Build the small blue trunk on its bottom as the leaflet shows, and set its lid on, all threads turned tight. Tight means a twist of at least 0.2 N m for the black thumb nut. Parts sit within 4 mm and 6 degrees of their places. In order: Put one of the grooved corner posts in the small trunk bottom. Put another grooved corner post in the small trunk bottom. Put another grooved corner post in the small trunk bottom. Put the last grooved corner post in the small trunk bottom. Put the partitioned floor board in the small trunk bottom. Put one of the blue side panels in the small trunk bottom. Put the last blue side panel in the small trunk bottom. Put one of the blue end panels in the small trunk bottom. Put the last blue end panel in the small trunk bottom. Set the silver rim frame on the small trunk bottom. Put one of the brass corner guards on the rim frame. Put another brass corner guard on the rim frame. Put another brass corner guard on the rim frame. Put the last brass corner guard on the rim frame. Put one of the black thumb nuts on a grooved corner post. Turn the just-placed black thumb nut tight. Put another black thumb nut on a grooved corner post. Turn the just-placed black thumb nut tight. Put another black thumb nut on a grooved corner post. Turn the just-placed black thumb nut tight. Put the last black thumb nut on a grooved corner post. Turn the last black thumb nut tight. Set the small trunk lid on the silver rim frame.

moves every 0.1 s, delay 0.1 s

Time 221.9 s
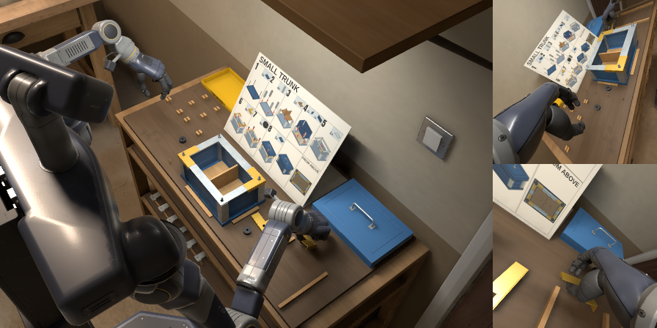C550 R547799433496600497582504557020t515529624i524564625m506565625r490539565l479540558e496762348 L432752534500600500400500507033t515478624i524430625m506429625r490460566l479461560e348702489

hold
Rl500499500
Rt500494500i500506500m500506500l500499500
Rt500491500i500510500m500510500
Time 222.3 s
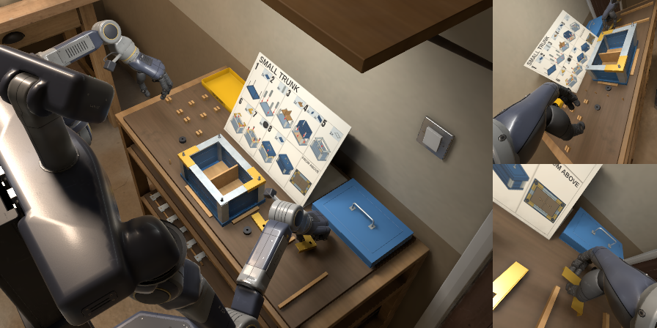C550 R547799433496600497582504557023t515528624i524566625m506566625r490540566l479539559e496762348 L432752534500600500400500507033t515478624i524430625m506429625r490460566l479461560e348702489

hold
Rt500495500
Rm500501500
hold
hold
